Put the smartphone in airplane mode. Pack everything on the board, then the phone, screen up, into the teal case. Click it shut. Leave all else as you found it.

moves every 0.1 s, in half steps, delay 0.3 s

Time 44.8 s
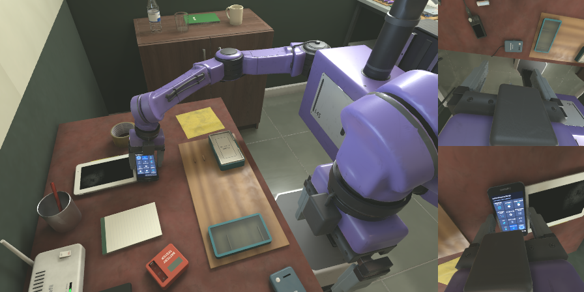C545 R443657383480598493407479469073e509604450 L537588287500600500476500597094e612568272

hold
hold
hold
hold
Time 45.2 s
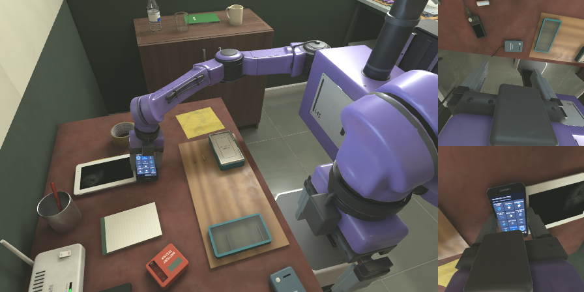C545 R442658383480598493407478469066e509604450 L537588287500600500476500597094e612568272

R500482500e500496500
R501462502e500492500
R504432503
R511410503499500498500
R527400504501500497500
R548402507502500495500
R582426515503500489500e499464547
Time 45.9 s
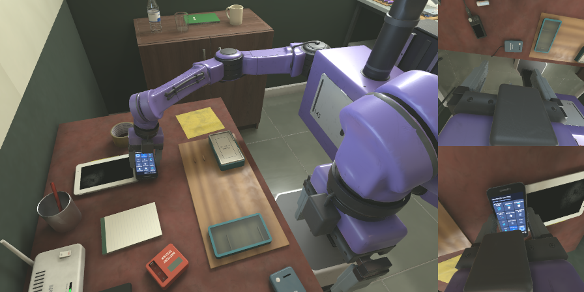C545 R442653383480598493407479469067e509603450 L537588287500600500476500597094e612567272

R612454522506500486500e501476564
R634478526506500481500e503484572
R647492528508500480500e506482569
R653498527507500478500e509480565
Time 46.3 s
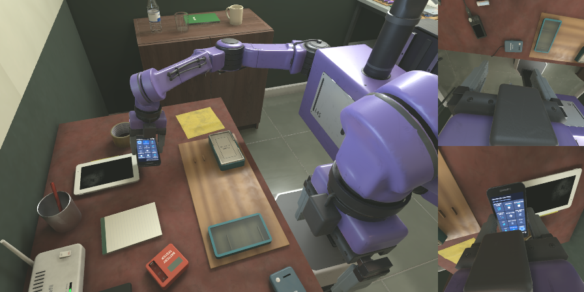C545 R448639384481598494407480469067e509596454 L537588287500600500476500597094e613567272

R653502527507500478500e510478560
R649506528507500478500e511480553
R642512527508500480500e510484542
R626520523e509490536
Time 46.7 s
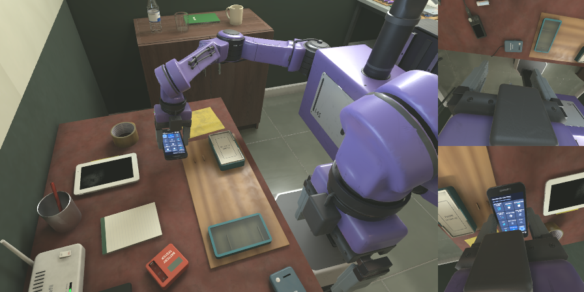C545 R469636387490599496406489469067e509593465 L537588287500600500476500597094e612568272

R609524521505500488500e507498532
R597530518
R586532515
R572532513
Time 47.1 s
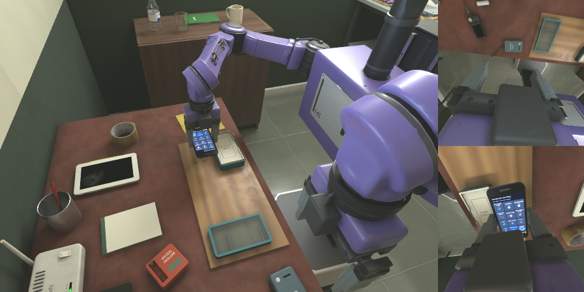C545 R491638391499600499405499468067e511591472 L537588287500600500476500597094e612568272

R556526509
R535518507
hold
hold
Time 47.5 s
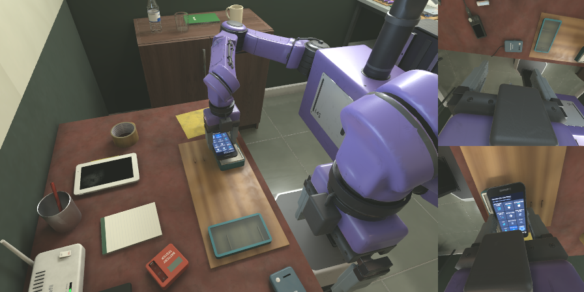C545 R505642393502600501405502468067e512591476 L537588287500600500476500597094e612568272

R503500501
hold
hold
R494508519e504514516
